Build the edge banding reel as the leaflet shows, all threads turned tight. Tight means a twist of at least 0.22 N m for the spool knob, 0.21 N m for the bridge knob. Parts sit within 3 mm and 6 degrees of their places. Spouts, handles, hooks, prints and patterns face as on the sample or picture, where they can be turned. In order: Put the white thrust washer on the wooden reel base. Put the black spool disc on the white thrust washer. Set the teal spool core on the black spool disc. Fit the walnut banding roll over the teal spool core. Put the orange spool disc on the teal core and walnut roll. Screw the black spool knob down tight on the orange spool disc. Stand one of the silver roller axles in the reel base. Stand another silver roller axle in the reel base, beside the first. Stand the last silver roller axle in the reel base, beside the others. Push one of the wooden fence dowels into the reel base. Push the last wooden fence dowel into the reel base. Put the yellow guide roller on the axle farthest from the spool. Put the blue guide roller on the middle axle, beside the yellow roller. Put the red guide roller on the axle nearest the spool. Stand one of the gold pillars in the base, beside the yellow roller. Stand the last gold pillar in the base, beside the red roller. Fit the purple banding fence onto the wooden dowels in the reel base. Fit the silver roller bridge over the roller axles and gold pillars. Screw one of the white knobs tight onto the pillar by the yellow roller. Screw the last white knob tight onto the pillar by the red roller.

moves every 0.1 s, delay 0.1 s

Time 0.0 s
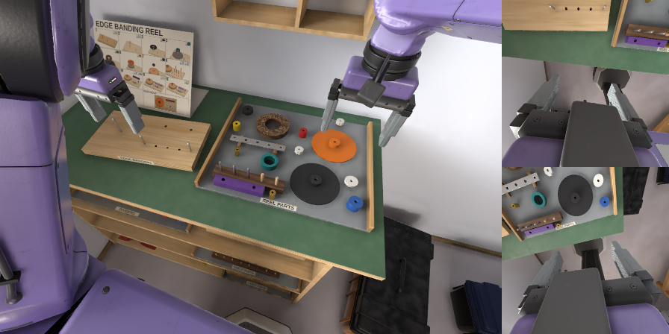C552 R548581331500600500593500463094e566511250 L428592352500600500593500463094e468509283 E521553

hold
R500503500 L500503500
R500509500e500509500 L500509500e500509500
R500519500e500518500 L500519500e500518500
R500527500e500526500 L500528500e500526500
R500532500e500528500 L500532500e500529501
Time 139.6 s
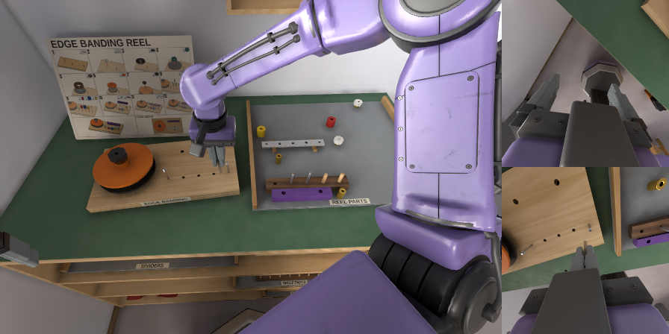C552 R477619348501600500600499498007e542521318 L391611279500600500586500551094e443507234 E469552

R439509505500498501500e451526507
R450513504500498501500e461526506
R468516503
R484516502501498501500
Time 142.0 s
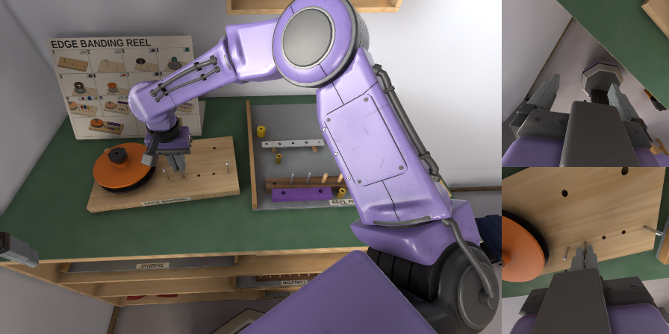C552 R453629351500600501600500503007e520534322 L391611279500600500586500551094e443507235 E469552

R500511501
R500512501
R501513500
R501513500
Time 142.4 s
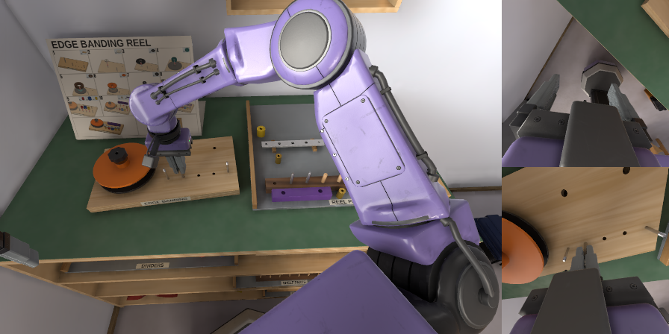C552 R452631351500600501600500503007e520535322 L391611279500600500586500551094e443507235 E469552

R501514501
R500514501
R500514501
R500512500
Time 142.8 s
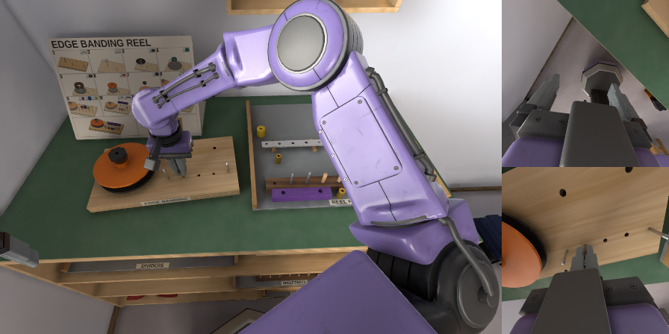C552 R452633351500600501600500503007e519535323 L391611279500600500586500551094e443507235 E469552

hold
hold
R501509500
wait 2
R500504500
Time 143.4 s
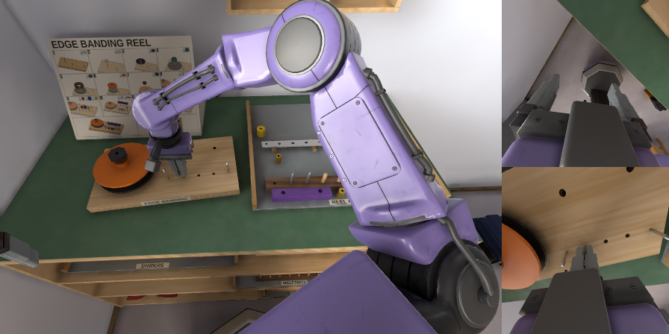C552 R452634351500600501600500503007e519536323 L391611279500600500586500551094e443507235 E469552

R500501500499500500514
R500500500
hold
hold
hold
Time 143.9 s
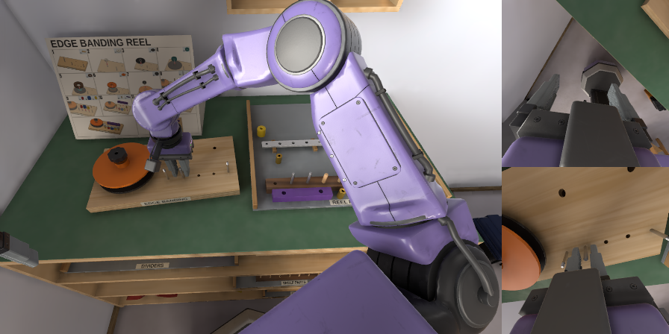C552 R453634350500600500600500502021e519536322 L392611279500600500586500551094e443507234 E469552

hold
hold
R500490500
R501480500e507492498
